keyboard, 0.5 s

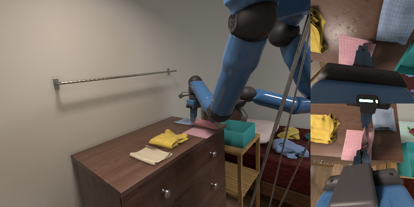R 293 289 932, -59 64 49, 54 -14 83, 7. L 202 302 1023, -10 99 5, 70 4 71, 3. Base. Camera 558, -2 18 98, 100 10 0

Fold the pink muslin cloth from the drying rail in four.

R> a18 f8 s17 i8 q12 l9 x2 L> a14 f6 s13 l1 z2
